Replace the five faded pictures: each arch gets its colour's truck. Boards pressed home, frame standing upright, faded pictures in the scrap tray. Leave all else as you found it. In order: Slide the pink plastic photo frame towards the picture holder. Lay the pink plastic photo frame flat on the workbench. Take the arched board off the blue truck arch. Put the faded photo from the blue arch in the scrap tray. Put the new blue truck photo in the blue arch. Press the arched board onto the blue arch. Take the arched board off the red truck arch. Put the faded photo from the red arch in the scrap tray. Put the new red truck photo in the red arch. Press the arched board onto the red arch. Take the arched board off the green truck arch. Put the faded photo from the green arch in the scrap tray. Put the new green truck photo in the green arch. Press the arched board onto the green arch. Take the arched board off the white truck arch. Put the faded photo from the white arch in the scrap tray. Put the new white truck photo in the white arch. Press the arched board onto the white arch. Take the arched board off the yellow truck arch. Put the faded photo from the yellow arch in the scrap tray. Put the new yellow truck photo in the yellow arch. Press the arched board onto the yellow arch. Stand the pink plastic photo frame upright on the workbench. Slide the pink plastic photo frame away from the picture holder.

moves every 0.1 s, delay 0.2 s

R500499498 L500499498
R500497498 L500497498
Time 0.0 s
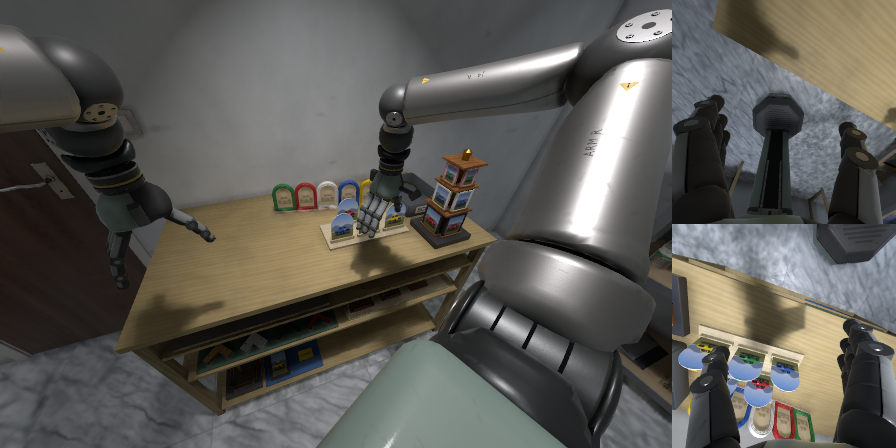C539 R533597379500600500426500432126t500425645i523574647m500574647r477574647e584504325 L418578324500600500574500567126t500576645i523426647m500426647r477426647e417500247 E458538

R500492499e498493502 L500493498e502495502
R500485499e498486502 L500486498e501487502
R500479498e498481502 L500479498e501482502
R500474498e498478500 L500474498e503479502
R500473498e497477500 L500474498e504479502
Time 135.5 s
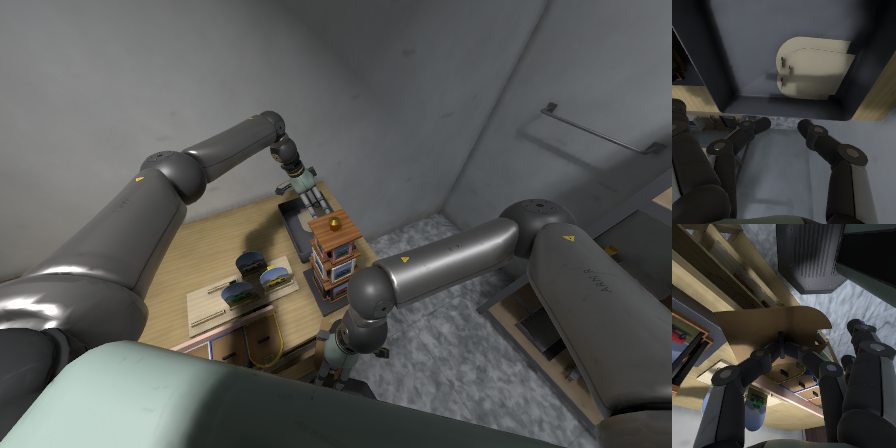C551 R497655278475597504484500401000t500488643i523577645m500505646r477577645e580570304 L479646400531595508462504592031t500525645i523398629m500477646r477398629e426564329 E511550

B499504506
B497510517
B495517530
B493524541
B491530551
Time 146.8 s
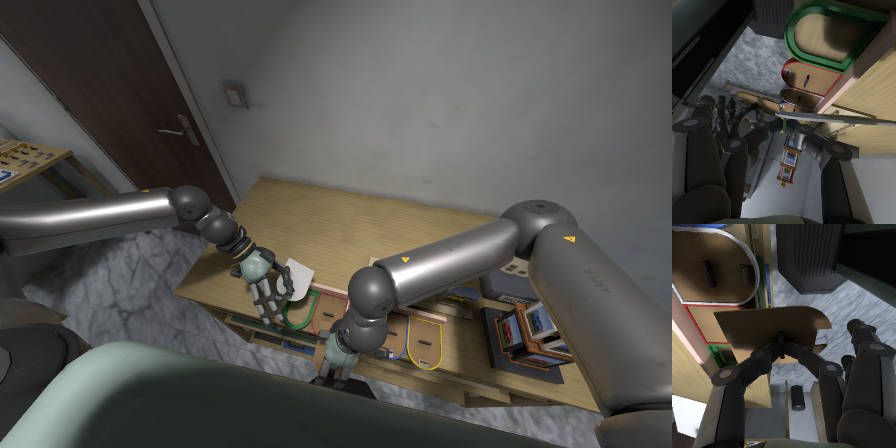C550 R497655278475597504484500401000t500488643i523577645m500506646r477577645e580570304 L468643307558575468526521594000t500509644i523418644m500494646r477422645e369560290 E511550

L501534488
L501519493e504505505
hold
hold
L501499499
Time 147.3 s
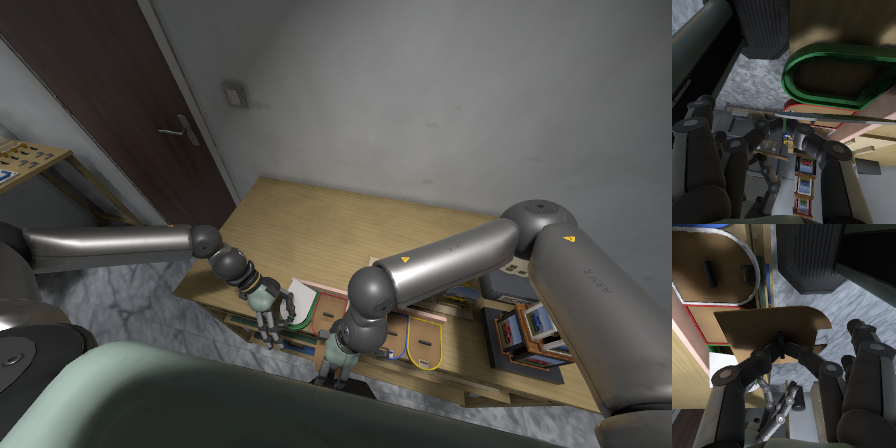C550 R497655278475597504484500401000t500488643i523577645m500506646r477577645e580570304 L467664300553580472533511594000t500509644i523418644m500493646r477422645e372567292 E511550

L501500499
L502506499501501499500
L504512498502501499500
L504512498
L503510500
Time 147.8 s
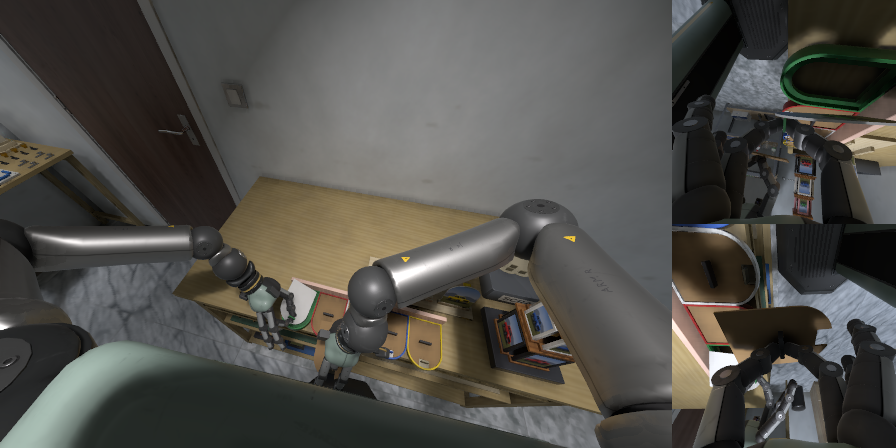C550 R497655278475597504484500401000t500488643i523577645m500506646r477577645e580570304 L467665300554580472533510594000t500509644i523418644m500493646r477422645e372567292 E511550

L502508503499500501500
L502505505
L501506504498500500500
L499509502498500500500
L498510501499500501500
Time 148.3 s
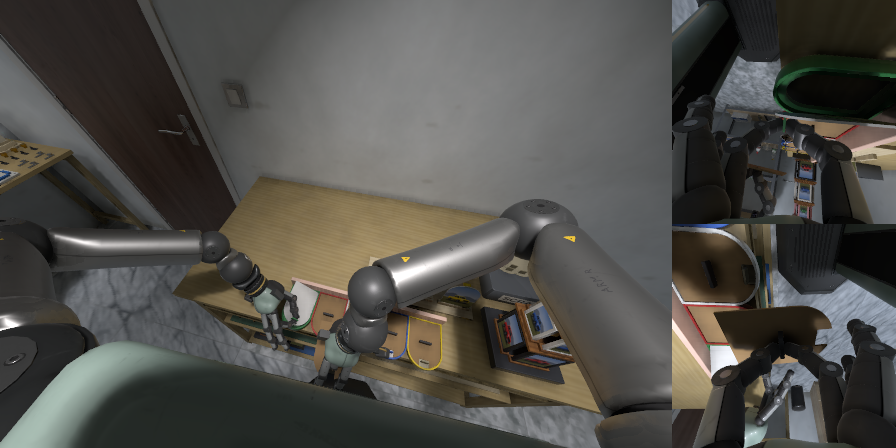C550 R497655278475597504484500401000t500488643i523577645m500506646r477577645e580570304 L468671302553580472534510594000t500509644i523418644m500493646r477422645e375570295 E511550

L499509500
L499508499
L499507498
L498506497501500500500
L497503496502500500500
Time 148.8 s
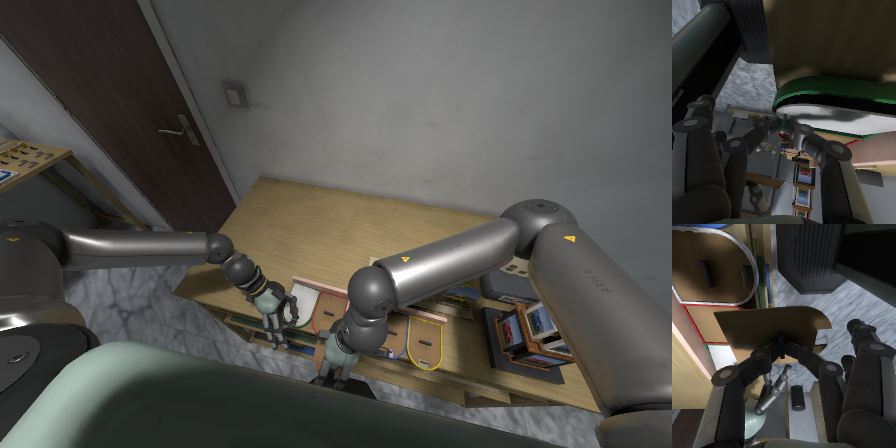C550 R497655278475597504484500401000t500488643i523577645m500506646r477577645e580570304 L467676302553579470534513593000t500509644i523418644m500493646r477422645e376573296 E511550

hold
L498502496
hold
hold
L499501497t500497499m500506498
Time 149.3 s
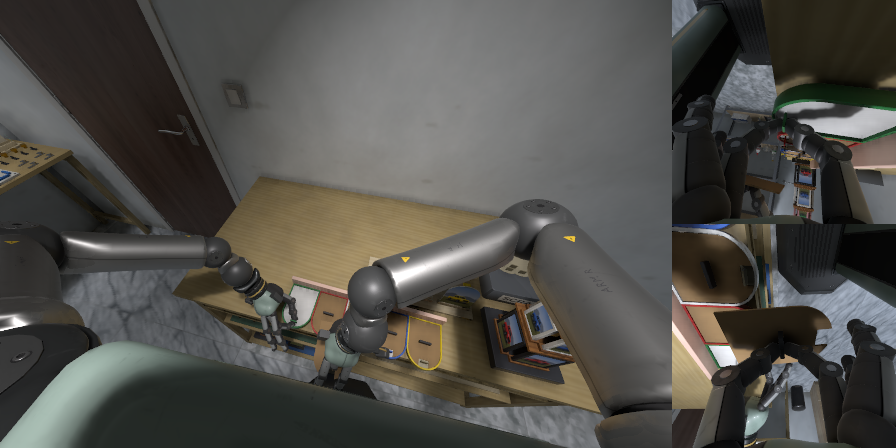C550 R497655278475597504484500401000t500488643i523577645m500506646r477577645e580570304 L466677302554580472534511594000t500509644i523418644m500494646r477422645e375573295 E511550

L499500497t500499500m500500501
Lt500501500m500499500
L499500498500500500500
Lt500501499m500499499
L500500498t500501500m500498500
Lt500505500i500499499m500493500r500498499
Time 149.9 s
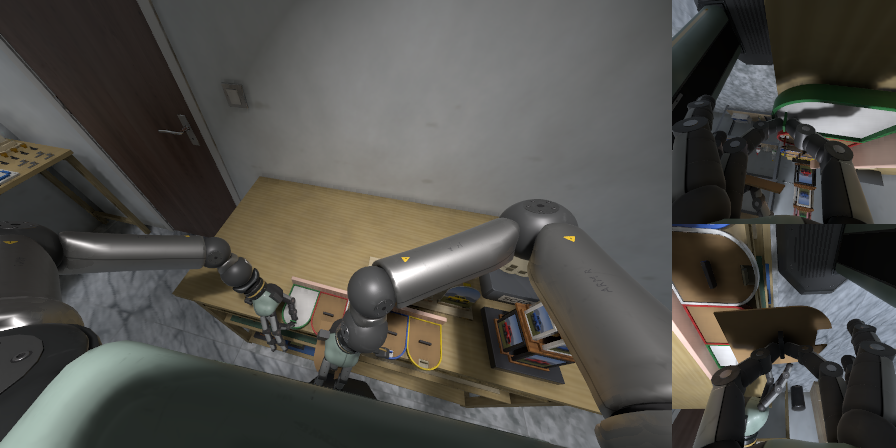C550 R497655278475597504484500401000t500488643i523577645m500506646r477577645e580570304 L466677302554580472534511594000t500511644i523418644m500493646r477422645e375573295 E511550

Lt500511501i500489493m500487501r500488494
Lt500517501i500487492m500481501r500483491
R499500500 L501499498t500518500i500487491m500479501r500486492
R492503509500501501500 L501493498t500517500i500489491m500479502r500487491
R484506519499501501500 L499487500t500513500i500492493m500489501r500491492
R476508529499502501500 L494481505501500502500t500502501i500494495m500502501r500492494
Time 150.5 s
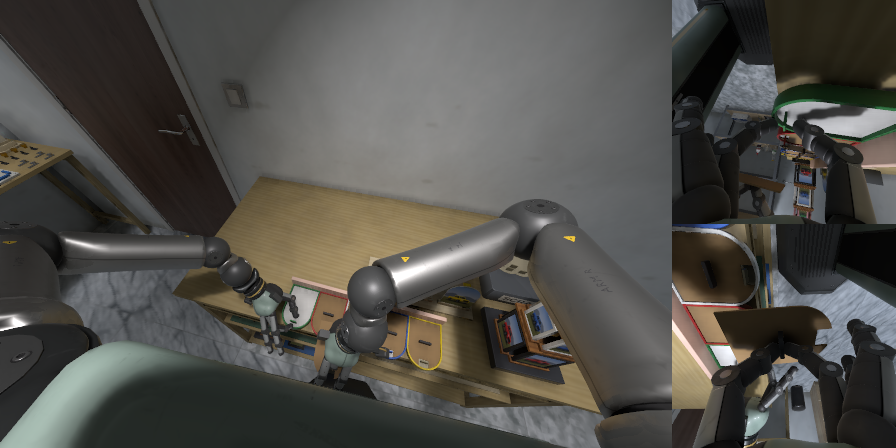C550 R497655279475597504484500401000t500488643i523577645m500506646r477577645e580570304 L466677301553580471534511593024t500522644i523406637m500480645r477408638e375573295 E511550

R469508536498503502500 L486479511503499503500t500495501i500496497m500507501
R468508538498504503500t500514493m500478488 L475483517505498506500t500493501
R467509539498504503500m500479489 L467488523508497509500t500494500m500504500r500499499
R468511538499504503500t500516492m500476486 L465491526509497510500
R470514535499503503500t500514493m500478488 L465492526508497510500
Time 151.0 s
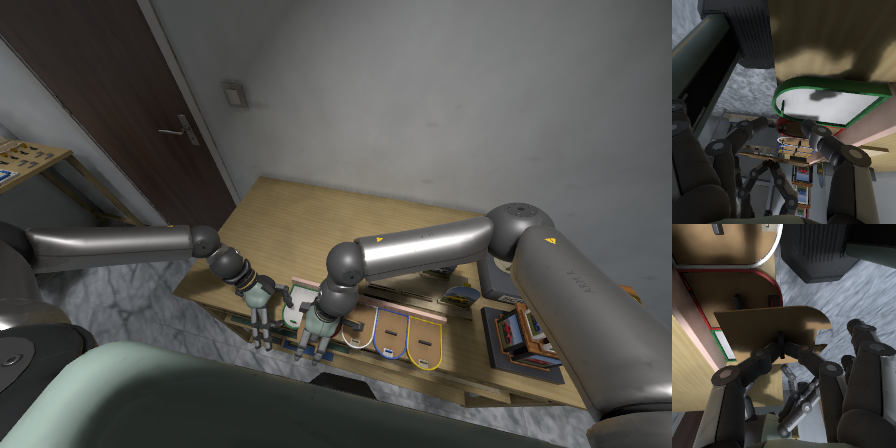C550 R483659295473596502480496402000t500488643i523577645m500506646r477578645e573573305 L459669306550583476532509594036t500528645i523397629m500475647r477398629e371567291 E511550

R479519526499502502500t500517491m500473484 L471493522506498508500
R487521517500502502500t500520489m500469480 L477494517504499505500
R494513507t500523487m500465476 L488497509
Rt500526485m500462472 L497498502501500501500
R501499498500500500500t500525486m500463473r500500501
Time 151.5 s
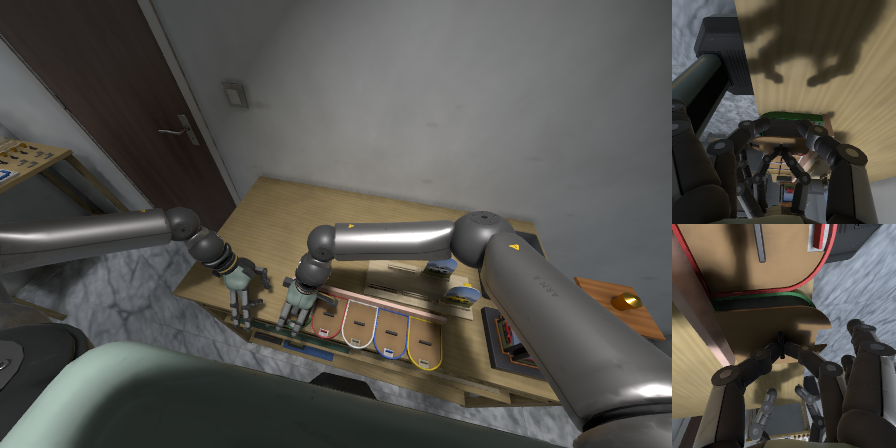C551 R470669312469595501475493403000t500488643i523577645m500505646r477578645e563578304 L442665319538592489527501596031t500525645i523397629m500477647r477397629e367561285 E511550

Rt500520490i500497501m500470481r500497502
Rt500514493i500496501m500478487r500495502
Rt500512495i500498501m500480490r500497501
Ri500501500m500480489r500500499
Rr500503499
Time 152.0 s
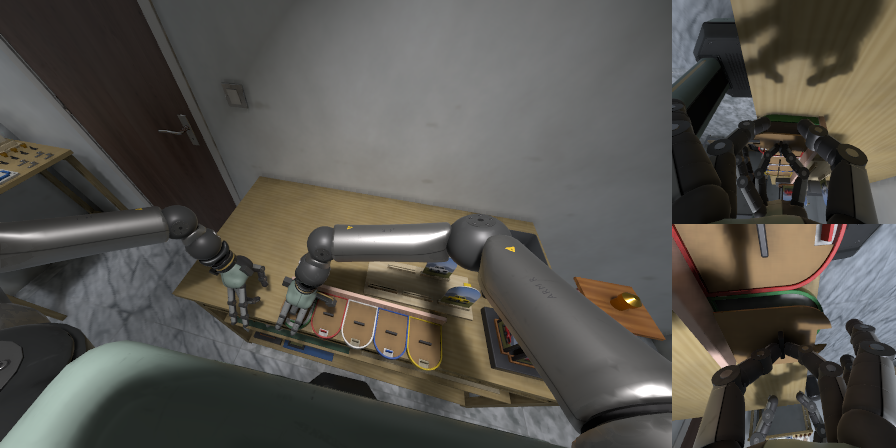C550 R469670312469595501475493404000t500488643i523575646m500506646r477576646e562579304 L441665320537592490527500596031t500525645i523397629m500477647r477397629e367561285 E511550

L502499499
Ri500501499
hold
hold
R502505502496498501500
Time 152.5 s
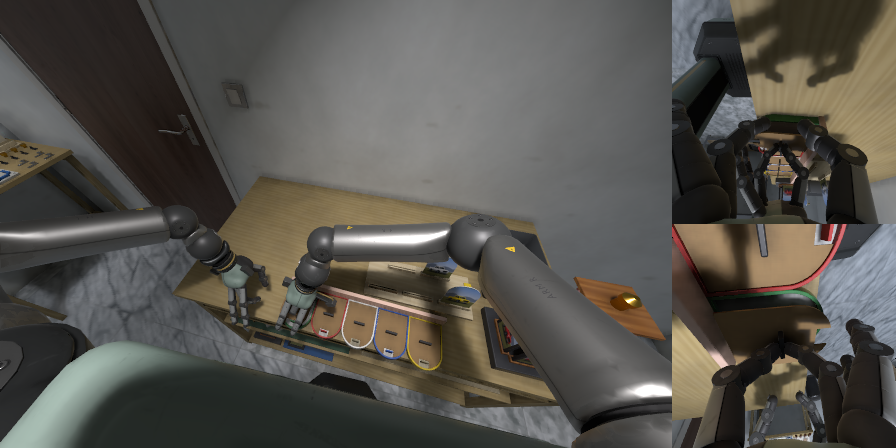C550 R469670312469595501475493404000t500488643i523576646m500506646r477577646e562579304 L441665320537592489527500596031t500525645i523397629m500477647r477397629e367561285 E511550

R502510504493497501500
R502510503
R502509501498500500500
R503506500
R504502501 L501499499
